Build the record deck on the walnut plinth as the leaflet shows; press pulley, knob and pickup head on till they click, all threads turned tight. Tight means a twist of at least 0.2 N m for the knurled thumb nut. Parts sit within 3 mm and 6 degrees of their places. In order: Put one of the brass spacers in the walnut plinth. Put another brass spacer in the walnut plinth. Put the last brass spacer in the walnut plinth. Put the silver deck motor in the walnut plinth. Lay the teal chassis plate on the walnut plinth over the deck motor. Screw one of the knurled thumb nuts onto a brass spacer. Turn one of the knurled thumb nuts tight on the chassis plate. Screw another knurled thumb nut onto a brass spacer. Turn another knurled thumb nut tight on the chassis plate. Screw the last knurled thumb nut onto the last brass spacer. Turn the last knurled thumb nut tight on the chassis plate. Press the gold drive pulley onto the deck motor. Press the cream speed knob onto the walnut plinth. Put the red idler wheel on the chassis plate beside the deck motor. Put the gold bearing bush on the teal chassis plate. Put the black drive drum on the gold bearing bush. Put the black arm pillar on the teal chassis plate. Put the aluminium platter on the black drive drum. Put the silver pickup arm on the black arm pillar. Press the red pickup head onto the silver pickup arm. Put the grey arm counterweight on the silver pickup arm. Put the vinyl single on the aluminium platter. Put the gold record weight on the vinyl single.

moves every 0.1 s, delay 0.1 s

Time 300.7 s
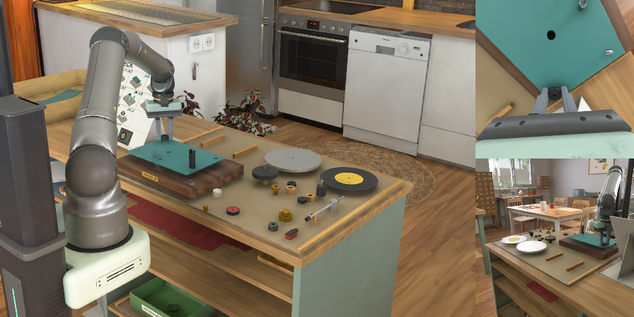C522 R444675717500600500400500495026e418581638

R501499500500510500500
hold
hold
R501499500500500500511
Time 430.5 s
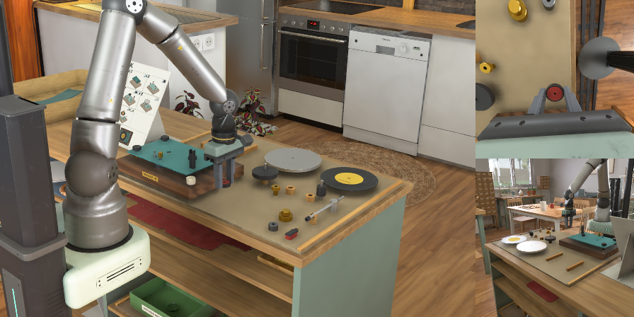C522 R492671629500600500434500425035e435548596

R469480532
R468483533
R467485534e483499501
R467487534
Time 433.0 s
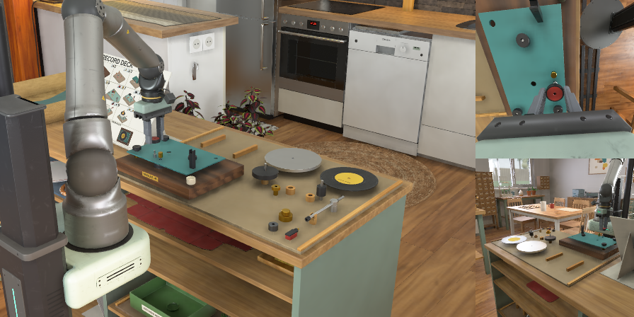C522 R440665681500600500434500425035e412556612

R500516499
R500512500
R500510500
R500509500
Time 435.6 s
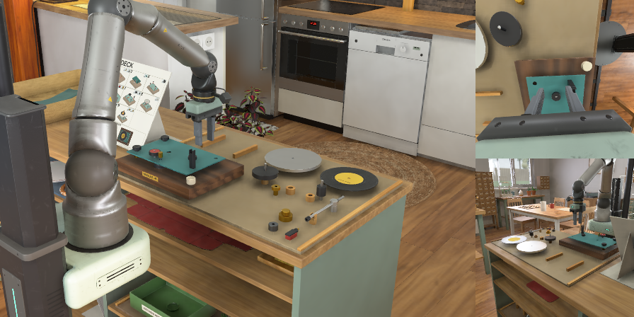C522 R485659665500600500438500421042e431554609

R548507482
R547509483500499499500
R547511484500498499500
R547512484500498500500
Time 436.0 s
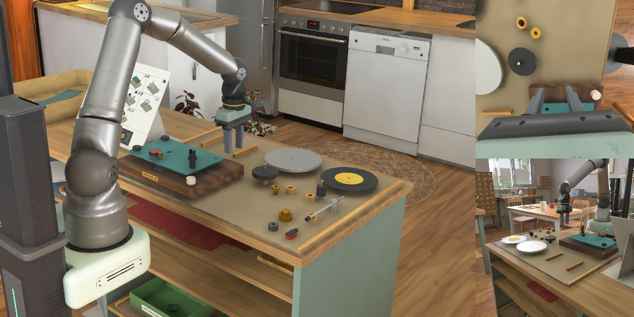C522 R506663658500600500441500420042e442559613

R546516483
R544519484500499500500
R540522486500498499500
R533524488
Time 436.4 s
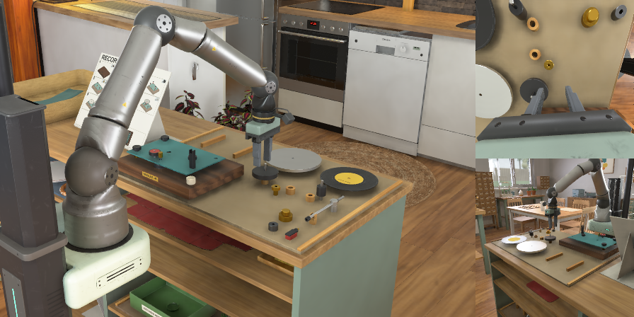C522 R526671651500600499443499418042e456566616

R521521492
R510516496
R503509499
R501505500
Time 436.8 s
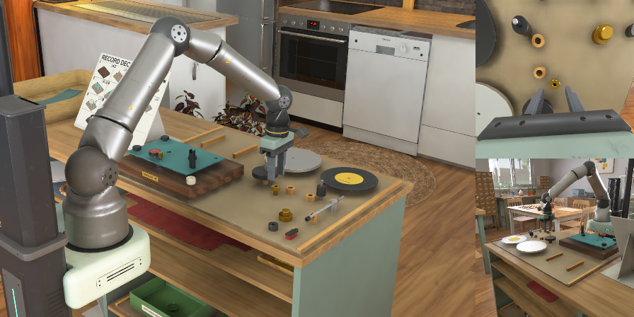C522 R532678649500600500443500418042e462571618

hold
hold
hold
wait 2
R500508500
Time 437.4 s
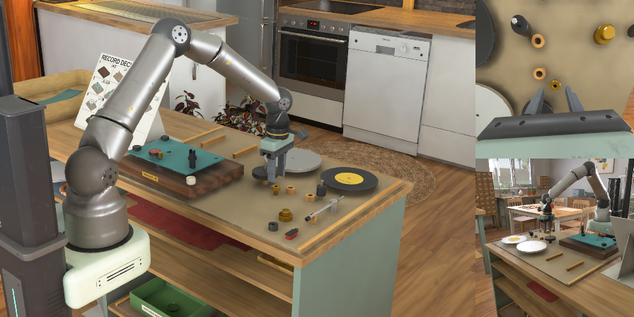C522 R532679649500600500443500418042e462571618

R500515499
R501518499
R500516499
R500511500
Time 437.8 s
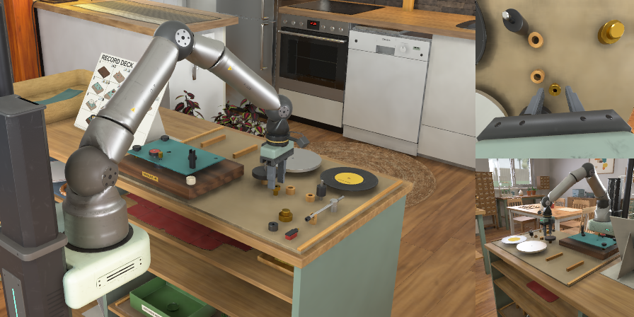C522 R532686648500600500443500418042e464574620

R500505500
R500502500
hold
R500500500500500500474
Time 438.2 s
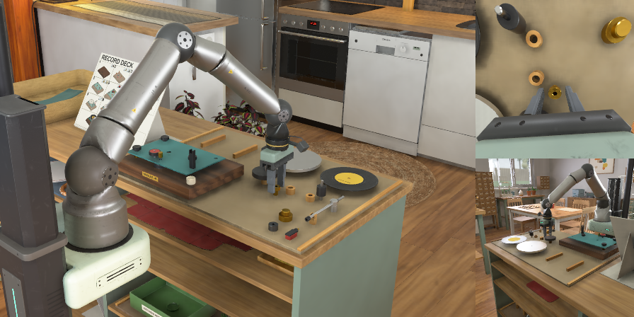C522 R532687648500600500443500418042e465575620

hold
hold
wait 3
R499493501
R495485502
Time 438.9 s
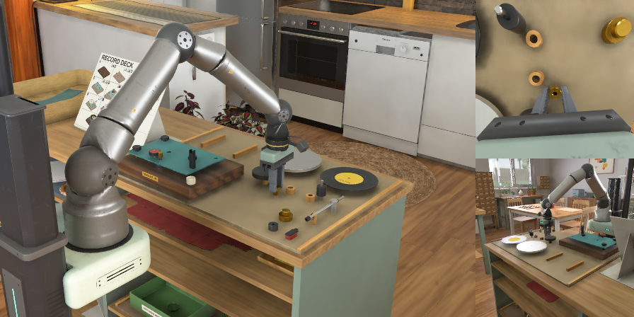C522 R532687648500600500443500418025e464574620

R485477508e482487499
R475473514e475483499
R466474518500499500500e472483498
R462478520
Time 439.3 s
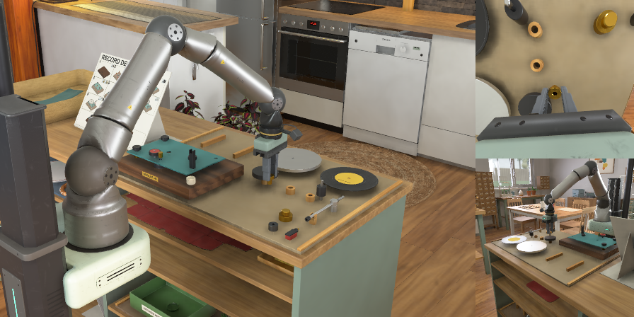C522 R526678652500600500443500418025e458569619

R460482522500499501500
R459485522
R459487522500498500500
R458489523
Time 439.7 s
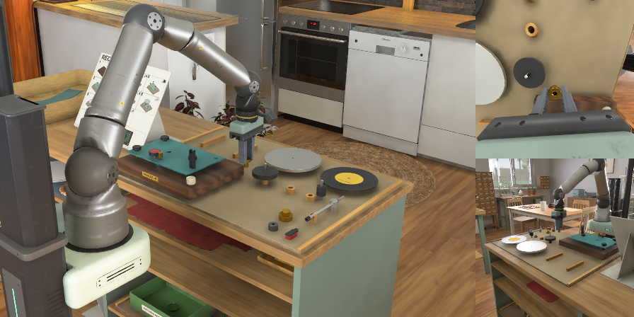C522 R506669662500600500444500417025e442562617

R458490523500499500500
R458491523
R457492523500499501500
R457494523500498500500
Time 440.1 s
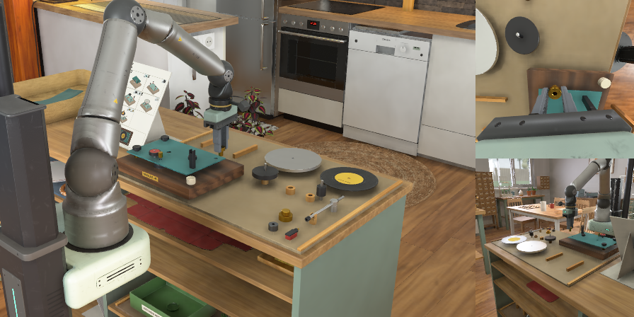C522 R487664673500600500446500416025e432559616

R458495523500498500500
R457496523
R457498523
R458500523500499500500
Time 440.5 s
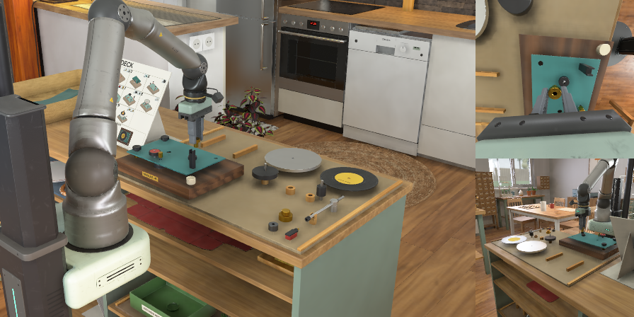C522 R467662683500600500447500415025e423559617

R463503520
R469506517
R479508512
R488508506
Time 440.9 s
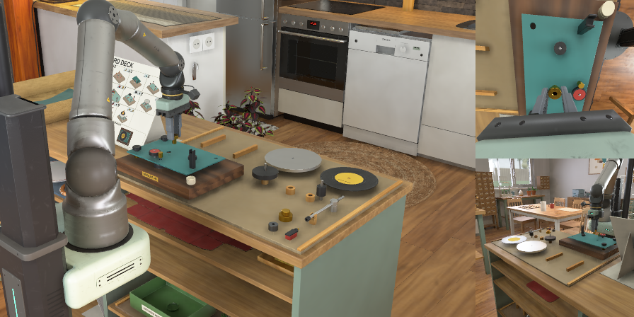C522 R452664691500600500448500414025e417562620

R495506502
R499503501
hold
hold
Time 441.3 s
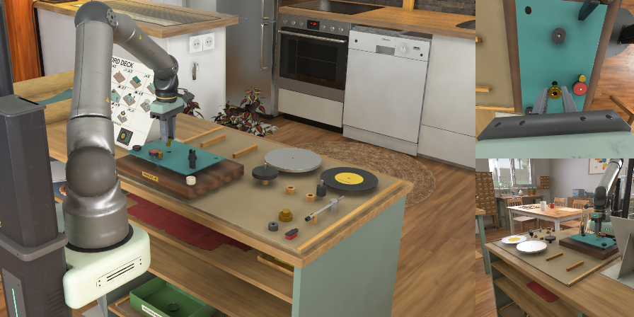C522 R450667692500600500448500415025e417563621

hold
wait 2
R500505499
R500511499
R500513500
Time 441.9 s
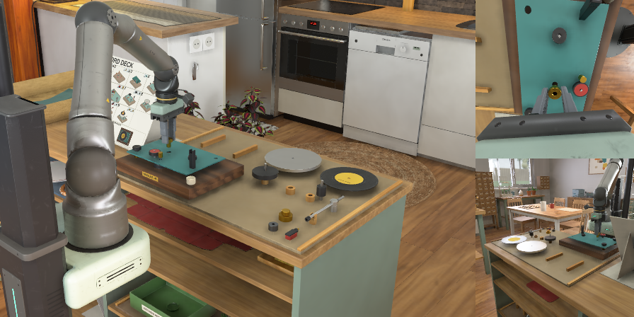C522 R450669692500600500448500415025e417563622

R500511500
R500510500
R500510500
R500509500
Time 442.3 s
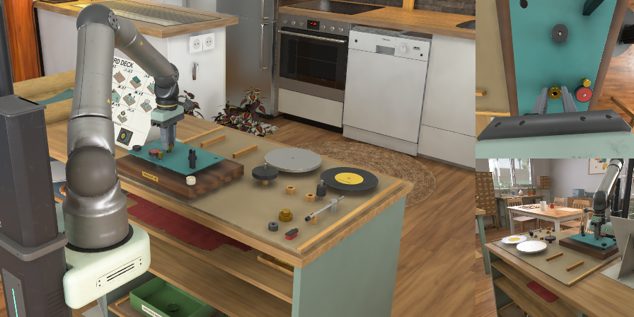C522 R450673692500600500448500414025e417565624

R500508500
R500505500
R500503500
hold
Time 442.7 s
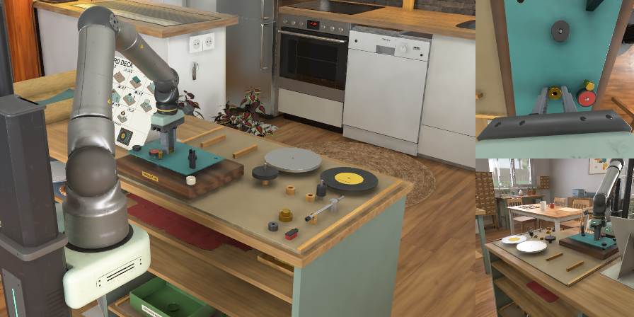C522 R450676692500600500448500415025e417566625

hold
R500501500500499500513
hold
hold
hold
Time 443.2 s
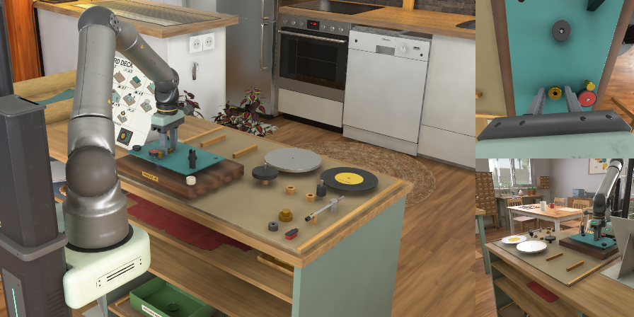C522 R450676692500600500449500414038e417566625

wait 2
R502493499
R507486497
R520480493e505493493
R534479490
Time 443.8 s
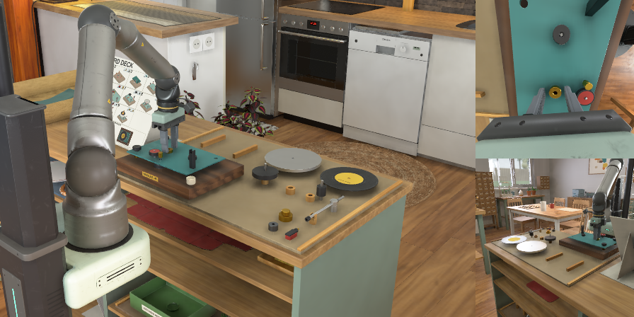C522 R452672691500600500449500414038e419564623

R543484487
R547491485500500500485
R547495485
R548497484
